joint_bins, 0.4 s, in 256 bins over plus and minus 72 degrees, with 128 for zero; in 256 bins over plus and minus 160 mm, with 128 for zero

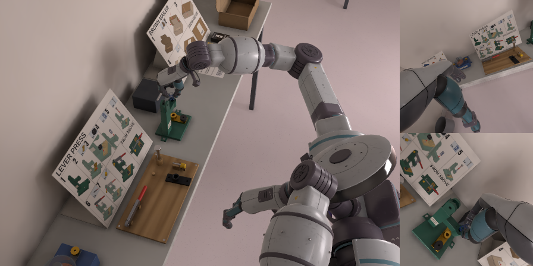R joints 110 85 -59 106 71 -75 20, 697 -584 150, -2 -18 -98, 100 -3 -1, 2, tips 21 43 153, 24 76 155, 9 55 79. L joints 161 45 -63 141 110 -107 99, 391 88 346, 0 0 -100, -100 0 0, 119, tips 21 14 152, 30 -130 154, 6 -130 154. Torso joints 279. Base. Camera 497 734 1460, 4 -65 -76, -100 -6 -1

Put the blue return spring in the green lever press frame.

127 128 128 128 128 129 128 0 128 128 128 128 128 128 128 128 128 128 128 128 128 128 128 128 255 128 128 128 128 128 128 128 128 128 128 128 128 128
